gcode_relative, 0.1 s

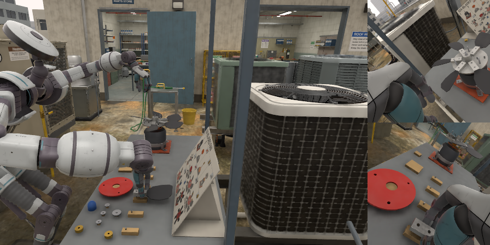R 681 -428 53, 0 0 -100, 13 99 -1, 18, tips 22 39 153, 33 78 155, 9 78 154. L 638 413 330, 1 0 -100, -89 46 0, 27, tips 21 -35 153, 34 -81 155, 9 -82 155. Base. Camera 752 -1294 637, 10 94 -31, 99 -10 2

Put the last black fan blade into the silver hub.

T1 G91 G1 X-0.6 Y15.0 Z20.4 A0.0 B0.0 C-3.5 S3.4
